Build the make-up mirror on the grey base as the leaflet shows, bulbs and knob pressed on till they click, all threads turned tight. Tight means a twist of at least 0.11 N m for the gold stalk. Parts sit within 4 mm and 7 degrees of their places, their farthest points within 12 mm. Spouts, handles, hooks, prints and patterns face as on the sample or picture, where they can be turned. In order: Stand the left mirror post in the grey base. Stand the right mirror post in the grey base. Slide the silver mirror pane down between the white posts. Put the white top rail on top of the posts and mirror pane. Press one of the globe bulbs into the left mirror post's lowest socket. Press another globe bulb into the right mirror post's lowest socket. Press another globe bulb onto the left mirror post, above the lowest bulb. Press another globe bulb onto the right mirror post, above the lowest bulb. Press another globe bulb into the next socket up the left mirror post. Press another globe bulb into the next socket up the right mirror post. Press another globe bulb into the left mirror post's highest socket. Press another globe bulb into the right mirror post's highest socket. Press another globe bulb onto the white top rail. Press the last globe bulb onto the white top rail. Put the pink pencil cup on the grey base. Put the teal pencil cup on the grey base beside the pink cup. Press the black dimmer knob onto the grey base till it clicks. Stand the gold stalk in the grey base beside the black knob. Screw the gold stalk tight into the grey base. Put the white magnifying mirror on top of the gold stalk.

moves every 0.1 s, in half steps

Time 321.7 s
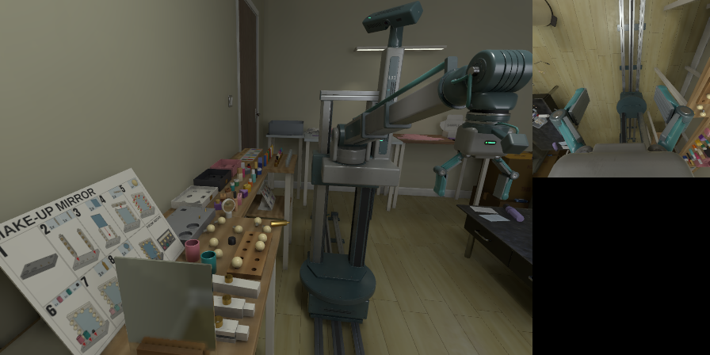C517 R600550380500600500401500515096e600500404

hold
B504500500
B516500500
B531500499
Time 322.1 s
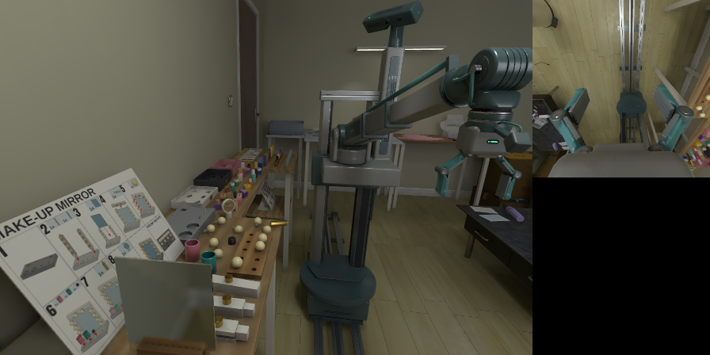C517 R599549376500600500401500515096e600500401

B546500499
B555500499
B559500499
B558501499
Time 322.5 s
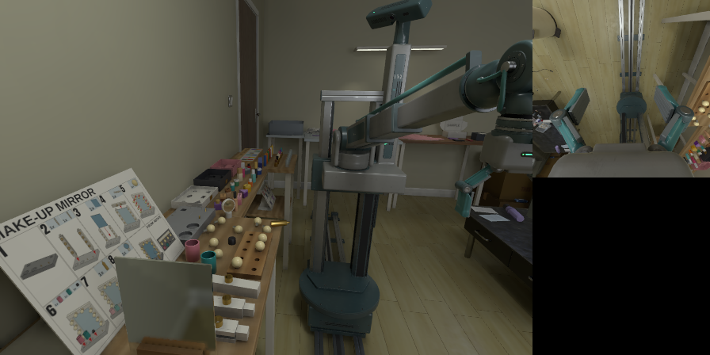C517 R594550353500600500401500516096e596500380

B552501499
B542500500
B528500500
B512500500
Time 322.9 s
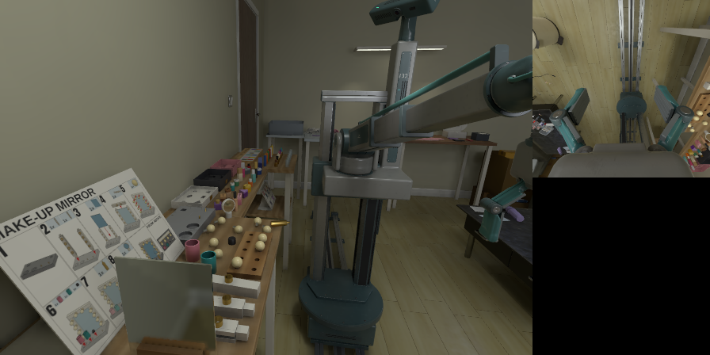C517 R592550336500600500401500516096e593500361

hold
hold
hold
hold
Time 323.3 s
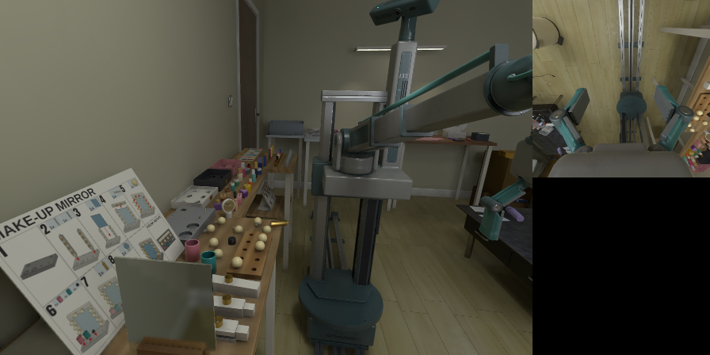C517 R592550337500600500401500516096e593500361

hold
hold
hold
R490504504500504500460
R477510507500508497460
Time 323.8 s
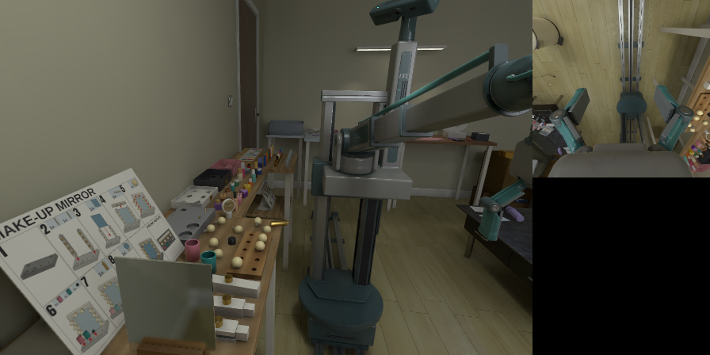C517 R591550337500600500401500517096e592500361

R453520516500516494460
R429530527500522492460
R402542535499532490460
R382550543499538487467
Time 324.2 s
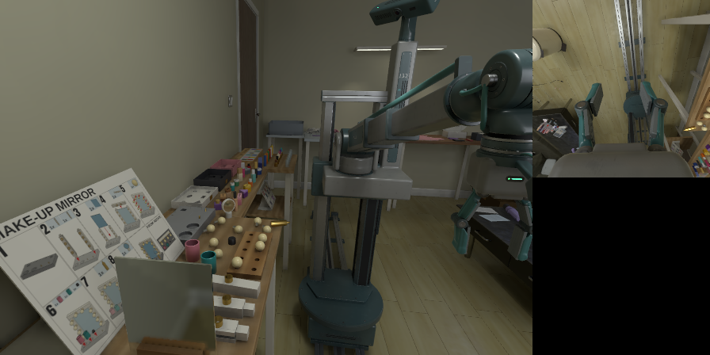C517 R579556342505600500405505531051e581504365

R369556547501542486500
R363558549502544485500
R362558551502544485500
R362558551503544486500
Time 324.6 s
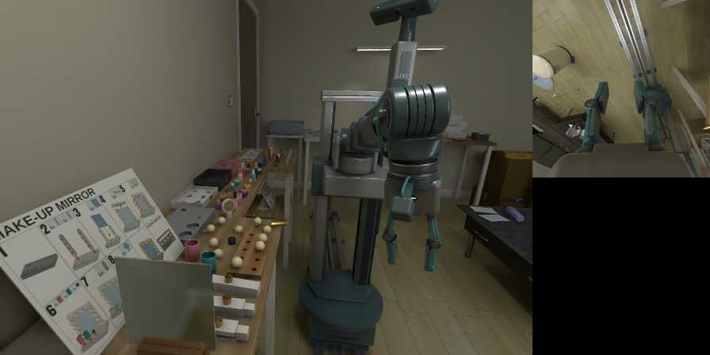C517 R556565350514599498417513554040e557513374

R362560551505544485500
R363558549506544483500
R363558549508544485500
R363558549508544485500
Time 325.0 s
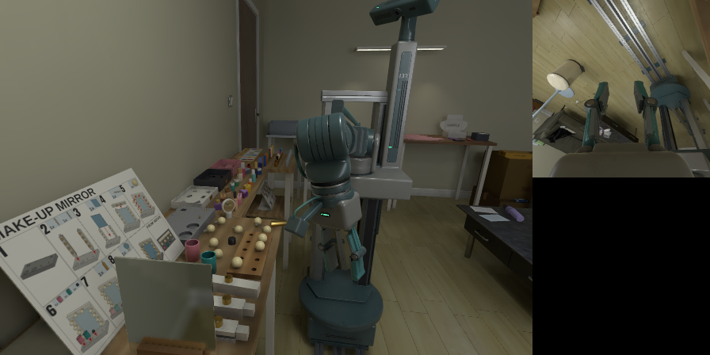C517 R532576359523597497435517574040e531523382

R363558549508544485500
R362560551509544483500
R362558551511542485500
R362560551512542484500
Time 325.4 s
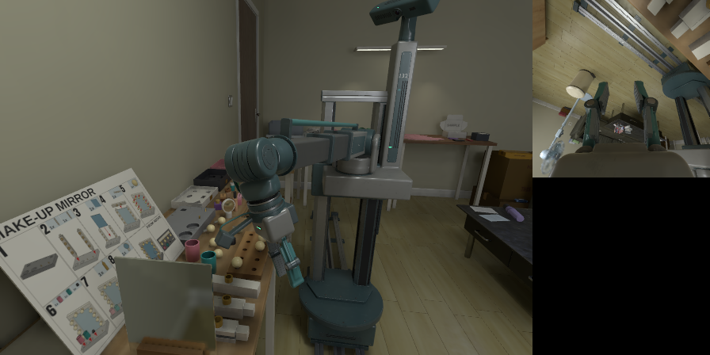C517 R509586367531595495458518589040e506533390

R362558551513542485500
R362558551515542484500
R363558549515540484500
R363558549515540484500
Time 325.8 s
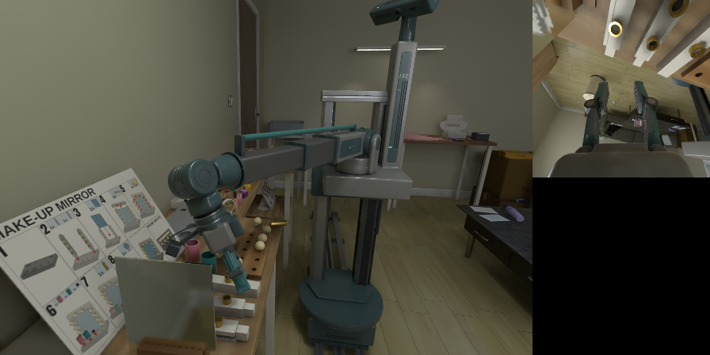C517 R485596376539592494483513598040e481543398

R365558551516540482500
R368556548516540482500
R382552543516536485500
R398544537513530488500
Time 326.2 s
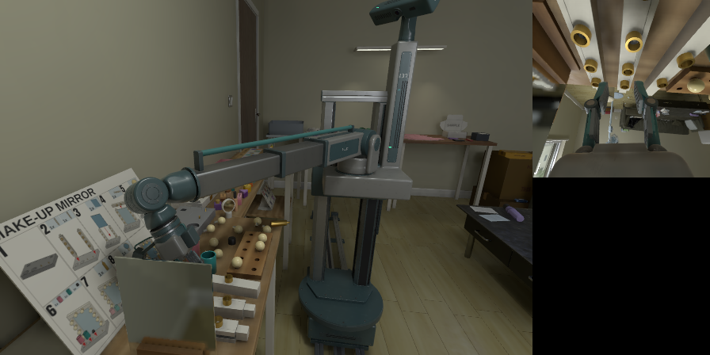C517 R463605384547588493507504600040e456554405

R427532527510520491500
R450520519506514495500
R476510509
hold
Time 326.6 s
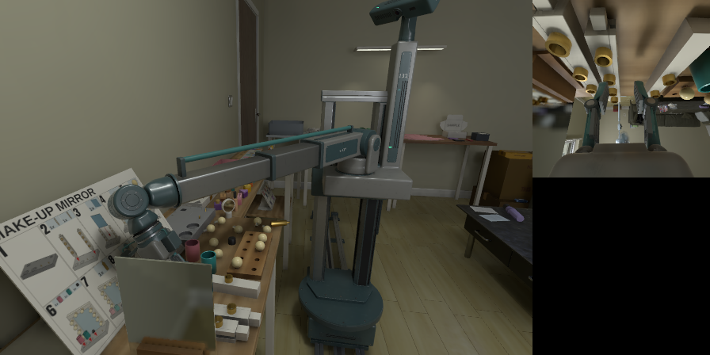C517 R455608387550586492515501599040e445559408

hold
hold
R503494497501500504490
R507486496504500510500
R516474491505500523500
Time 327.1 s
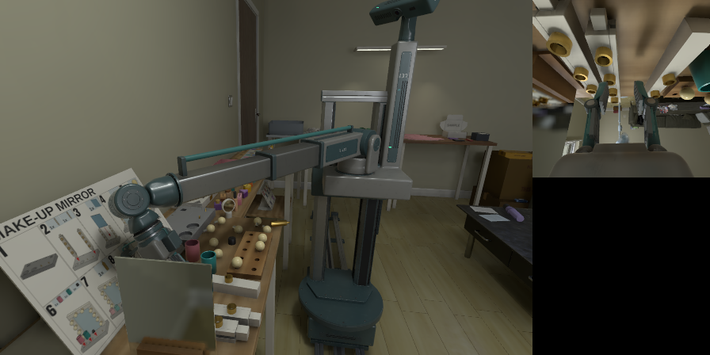C517 R455608386548588493515500599038e446558408

R526462487506500533500
R541456479508500547500
R554460473507500556500
R557474470507500556500
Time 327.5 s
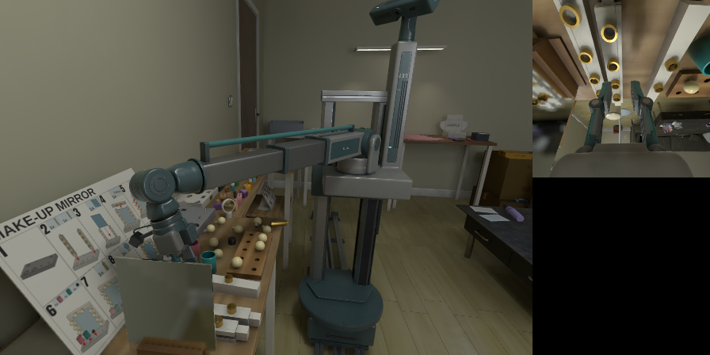C517 R461601383525597497515500599030e463547404

R554492473506500548500
R541506479506500536500
R529512484503500521500
R517510492502500511500
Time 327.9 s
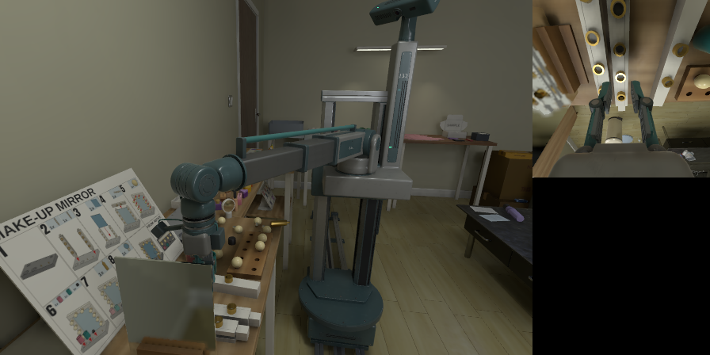C517 R469601379502600500515500599030e483545399

hold
hold
R500500500
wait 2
R500502500500508500500
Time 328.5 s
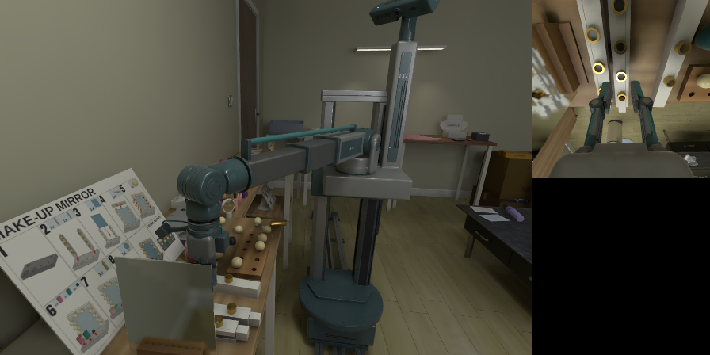C517 R470602379500600500515500599030e485546399

R500504500500518500500
R500510500500538500500
R500514500499556499500
R500520500499566499500
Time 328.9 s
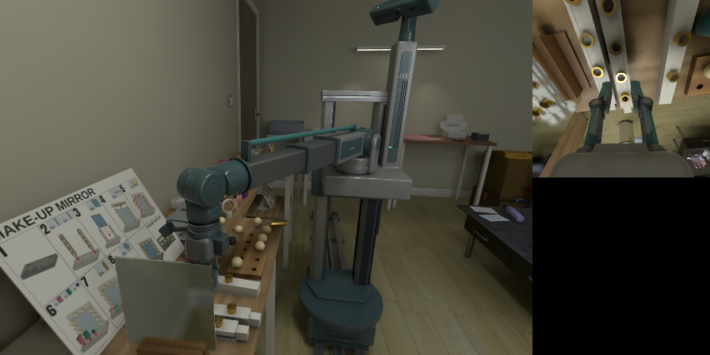C517 R470603379500600500533500594030e484547399

R499524501499566499500
R499530501500550500500
R500536500500532500500
R500538500
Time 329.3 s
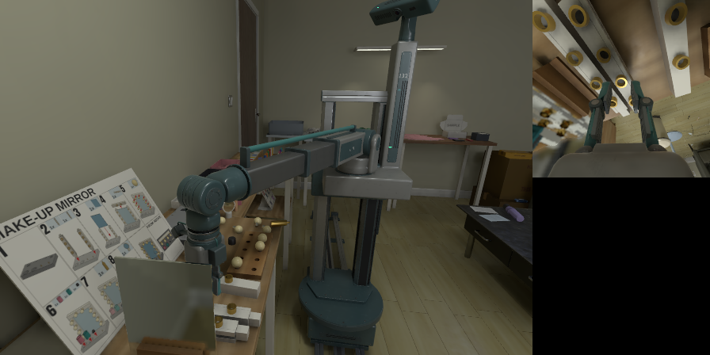C517 R469608379500600500561500579030e484551399

R500538500
R500528500
R500516500500500500470
hold
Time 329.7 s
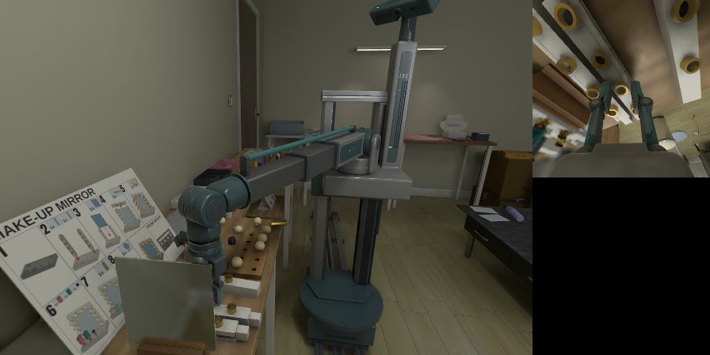C517 R469613379500600500563500578030e484556399

hold
hold
hold
hold
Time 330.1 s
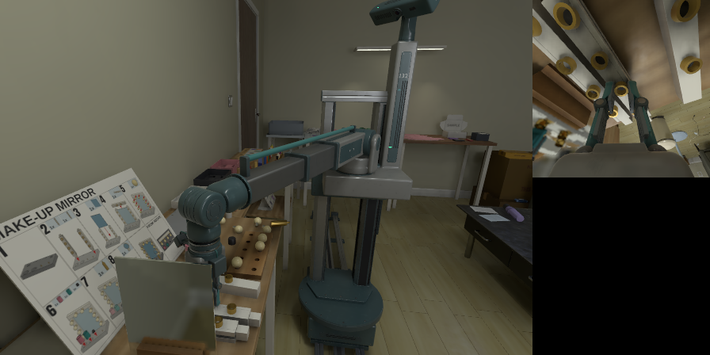C517 R470613379500600500563500578020e484556399

R500498500
R500490500
R500480503
R501474510
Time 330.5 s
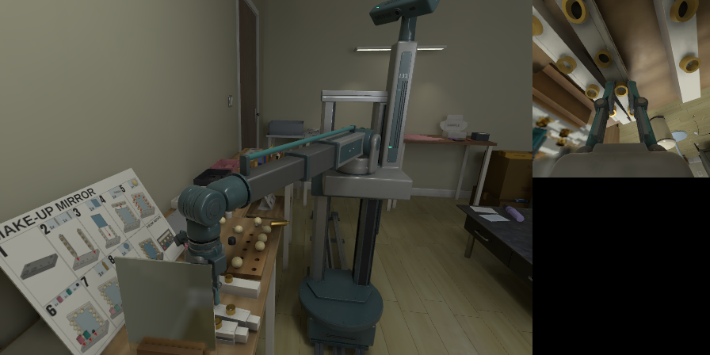C517 R469612379500600500563500578019e484555399

R503478519
R503492524
R505508526
R502520520
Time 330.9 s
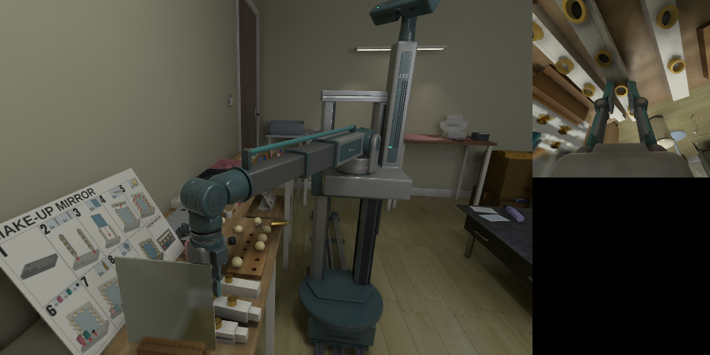C517 R470610383500600500563500578019e485553403

R502522511
R501516504
R501508501500500500513
R500502500
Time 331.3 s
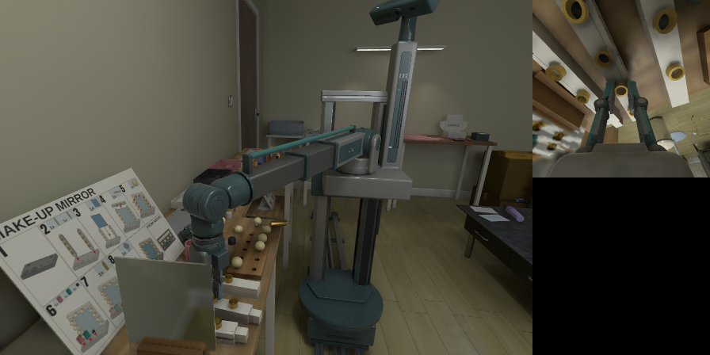C517 R470613384500600500563500578019e485556404

hold
hold
hold
hold
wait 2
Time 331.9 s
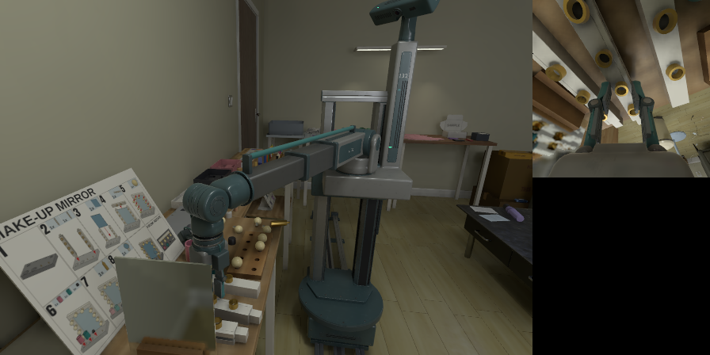C517 R470613384500600500563500578032e485556404

R500488500
R499476501
R496464501500496497500
R493462501499490490500
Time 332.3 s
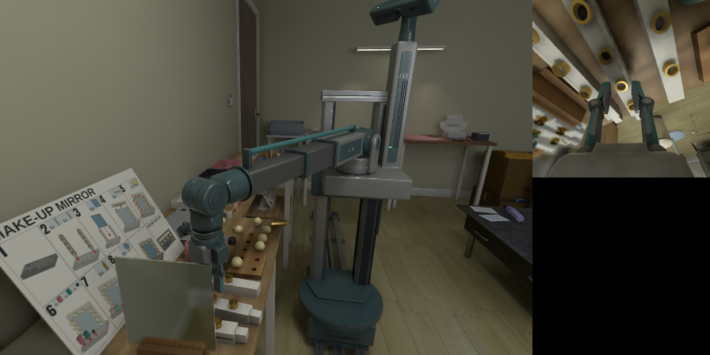C517 R470609384501600500562499579032e485553404

R484470501494478478500
R476482503490466466500
R467498506484454455500
R462508505480446448500
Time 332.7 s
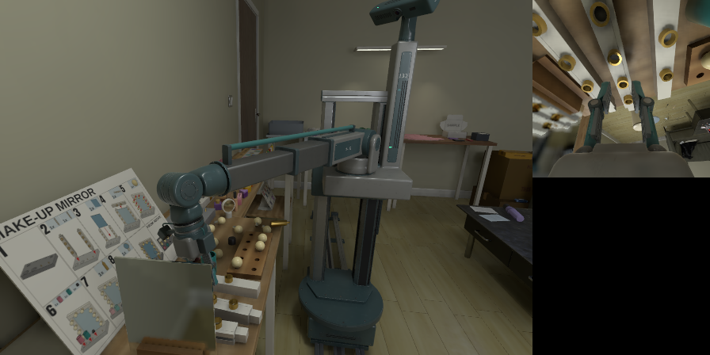C517 R466606385522598496544494590032e473550406

R463512504475448449500
R466510504476456457508
R477508505482470468500
R484504504488480478500
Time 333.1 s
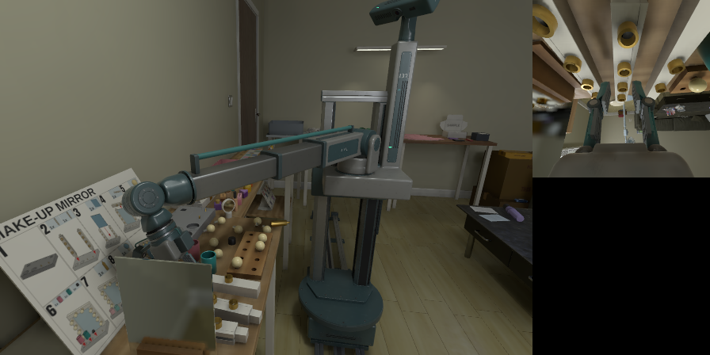C517 R461608386546588492519498598038e453557407

R491502502492490488500
hold
R500502500499498499500
hold
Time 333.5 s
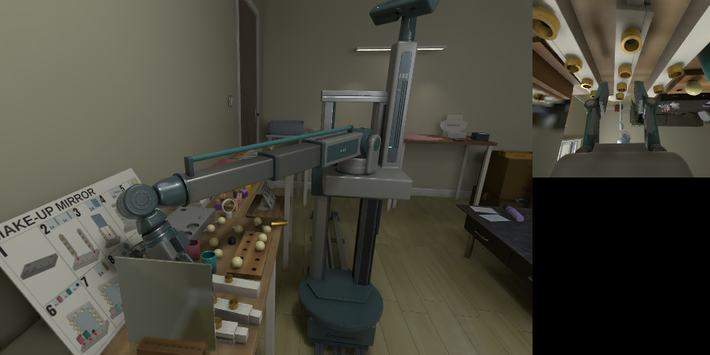C517 R460608386550586492516500599040e450558408

hold
R500500500
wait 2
R501502501500504500500
R504508502500510500500
R510518505500516500500
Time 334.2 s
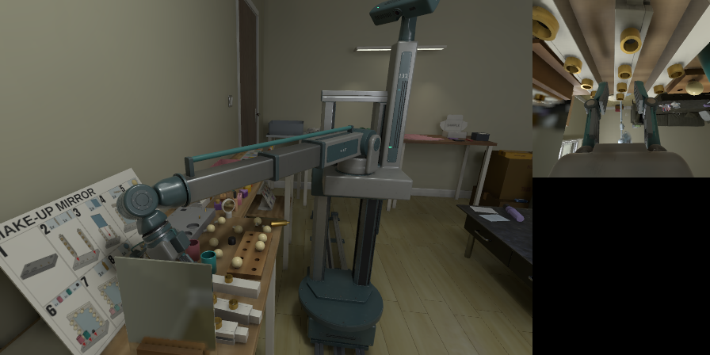C517 R460608386549587491518500598040e450559408

R513528505500520500500
R515540502501516501500
R516546499501510501500
R514542498500504500500
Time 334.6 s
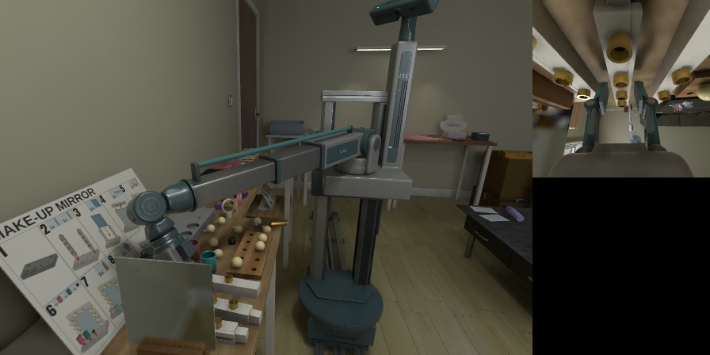C517 R463614386548587487527500596040e453564411

R511532498
hold
R503508500500500500460
R500502500
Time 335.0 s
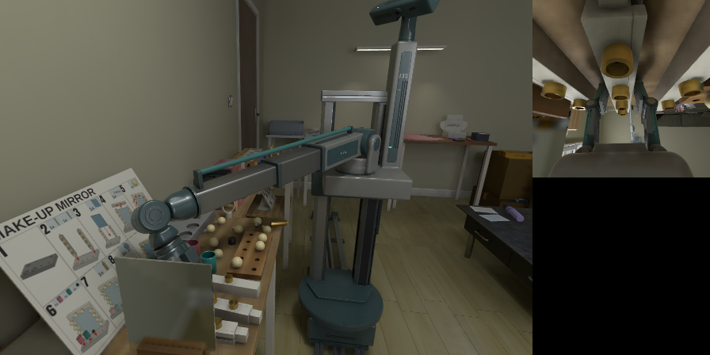C517 R464618386548587486528500596040e454567411

hold
hold
hold
hold
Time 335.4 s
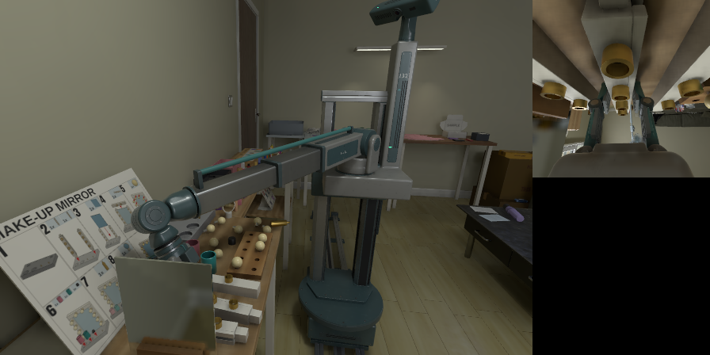C517 R464618386548587486528500596031e454567411

R500498500
R500488500
R501472499
R511448500501500501500
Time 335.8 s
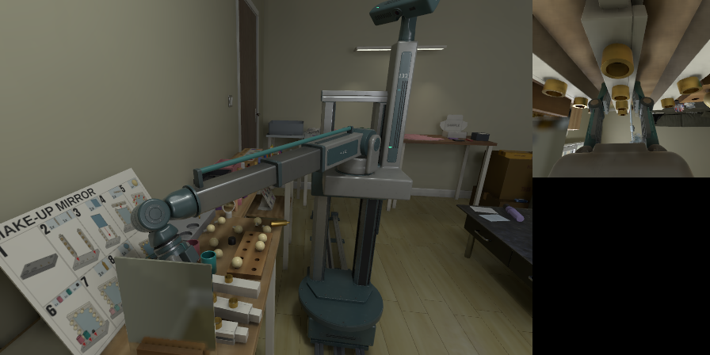C517 R464617386548587486528500596031e454566411

R524426502501500504500
R548404502501500507500
R569388504501500510500
R586380505502500511500
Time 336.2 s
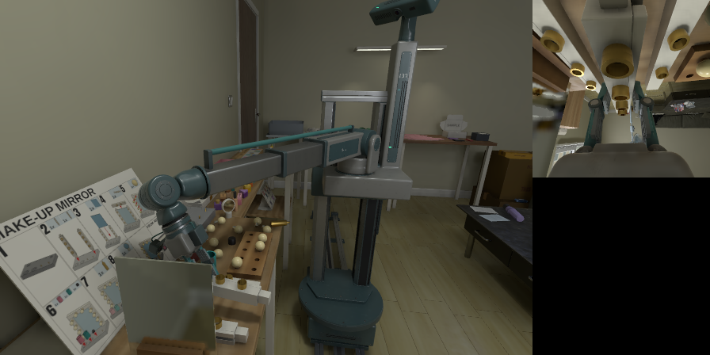C517 R471602386545588487528500596031e462552412

R590376510502498514500
R584380521502498520500
R568386536504498529500
R540400561508498541500
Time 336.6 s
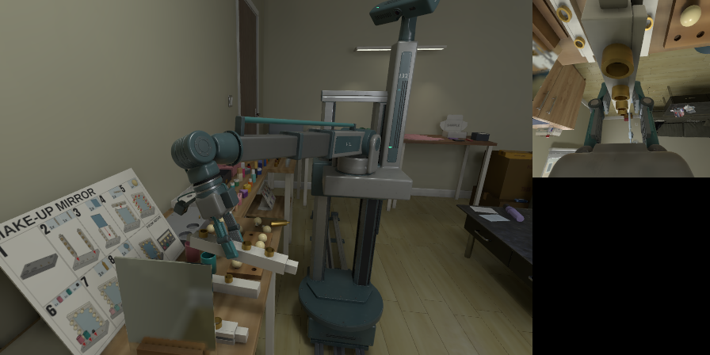C517 R485582389534593489527502596031e481532415

R510414585510496553500
R480436611513496567500
R452454628515494576500
R430472637516494580500
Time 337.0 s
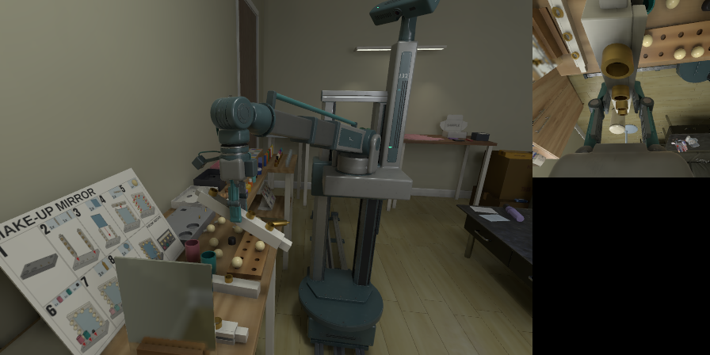C517 R484569406499600496524505597031e499518428

R418484638518494579500
R408494636516496577500
R402498633517496574500
R397500627517496572500
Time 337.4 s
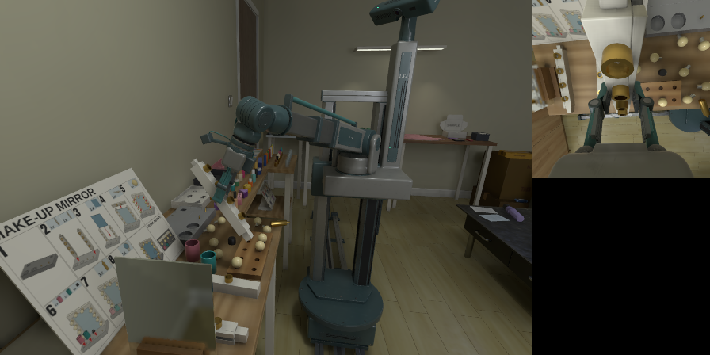C517 R469567429456590504519505598031e510522446

R390502620517496566500
R383506610516498559500
R374510599515498552500
R365516586511498542500
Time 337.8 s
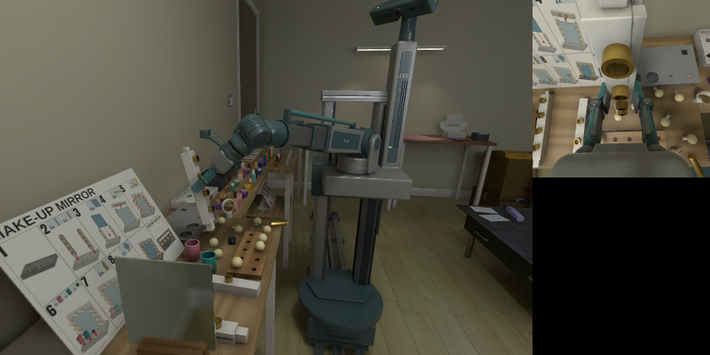C517 R450568449427568510516502599031e508533461

R358518570508498533500
R355520557506500524500
R359524548505500517500
R379526537504500513500
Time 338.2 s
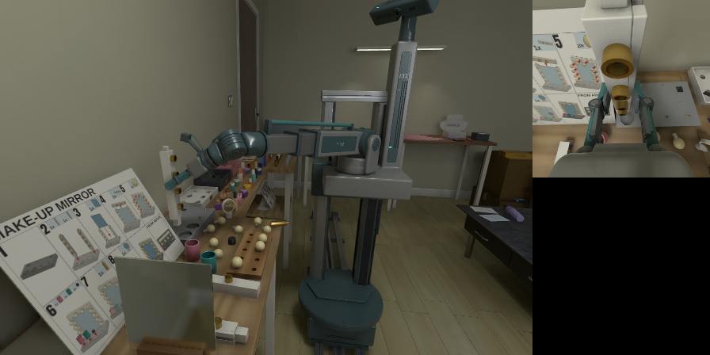C517 R426571460417554513515500599031e493542468

R407530528501500510500
R443532517501500507500
R470534509
R489526502
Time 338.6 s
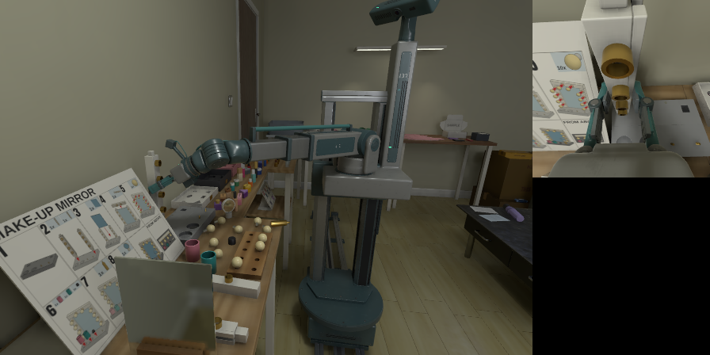C517 R414576464414550513515500599031e483548471

hold
hold
hold
hold
R503504500
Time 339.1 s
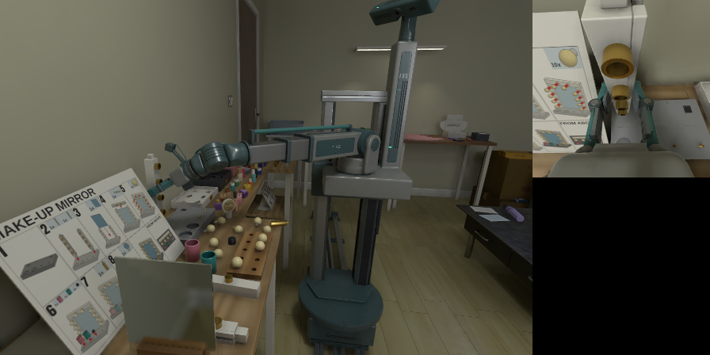C517 R413578464414550513515500599031e482550471

R504508502
R503514500
R501516501
R500520500
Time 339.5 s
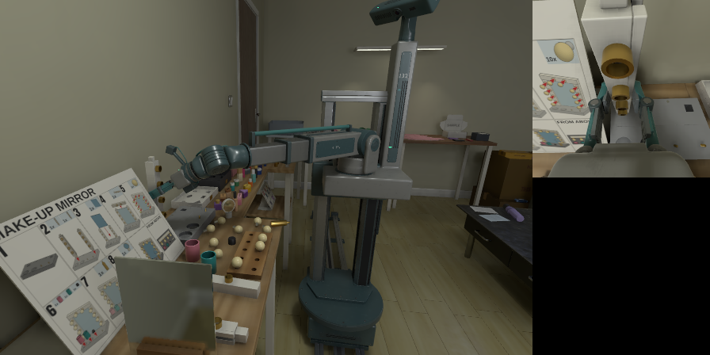C517 R414580464414550513515500599031e483552471

R500520500
R500522500
R500524500
R500532500499500499500
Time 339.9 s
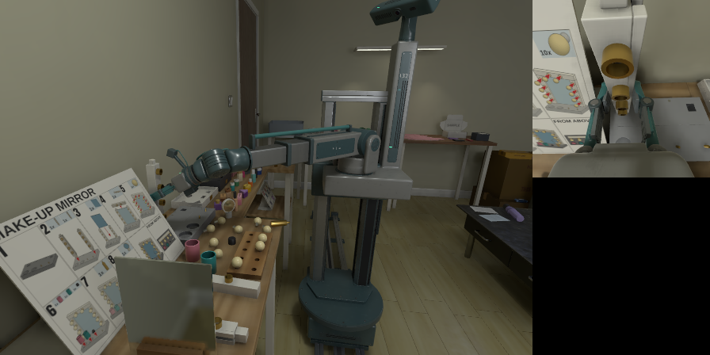C517 R414582464414549513515500599031e483554471

R500536500
R497540500
R497538500
R497530500
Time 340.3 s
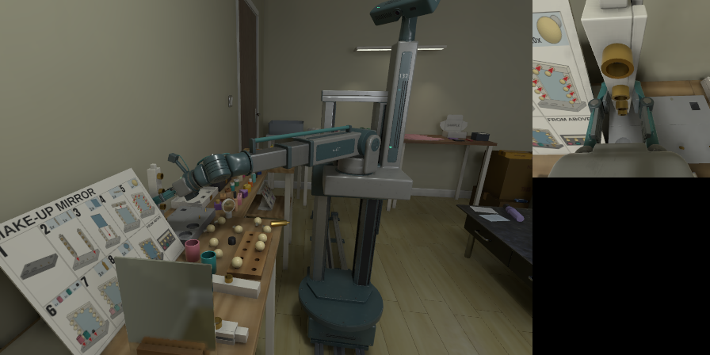C517 R414586464413548513515500599031e483558471

hold
hold
R497510500
R497502500
hold
